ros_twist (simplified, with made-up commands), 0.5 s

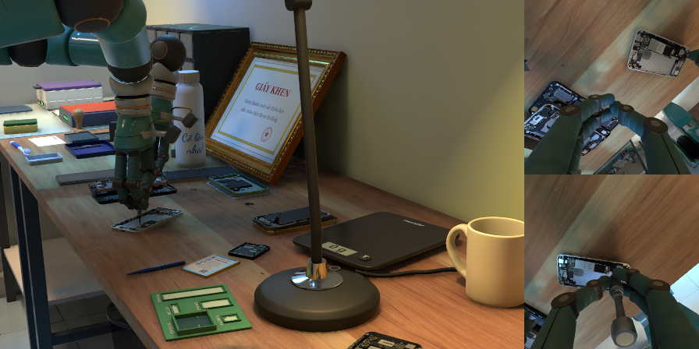R 506 -103 53, 1 0 -100, -72 -70 0, 3, tips 0 -9 145, 12 9 146, -12 13 145. L 562 49 56, -29 -12 -95, -70 -65 29, 0, tips 0 6 145, 12 -4 146, -12 -3 146. Base. Camera 172 -1256 391, 43 87 -25, 90 -45 -2

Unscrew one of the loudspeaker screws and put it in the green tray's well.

right_twist: {linear: {x: 0.000, y: 0.000, z: 0.002}, angular: {x: 0.00, y: 0.00, z: 0.00}}
right_gripper: {position: 0.000}
right_thumb: {thumb_x: 0.000, thumb_y: -0.014, thumb_z: 0.008}
right_index: {index_x: 0.000, index_y: 0.010, index_z: 0.004}
right_middle: {middle_x: 0.000, middle_y: 0.008, middle_z: 0.006}
left_twist: {linear: {x: 0.000, y: 0.000, z: 0.000}, angular: {x: 0.00, y: 0.00, z: 0.00}}
left_gripper: {position: 0.000}
left_thumb: {thumb_x: 0.000, thumb_y: 0.000, thumb_z: 0.000}
left_index: {index_x: 0.000, index_y: 0.000, index_z: 0.000}
left_middle: {middle_x: 0.000, middle_y: 0.000, middle_z: 0.000}
cmd_vel: {linear: {x: 0.000, y: 0.000}, angular: {z: 0.000}}
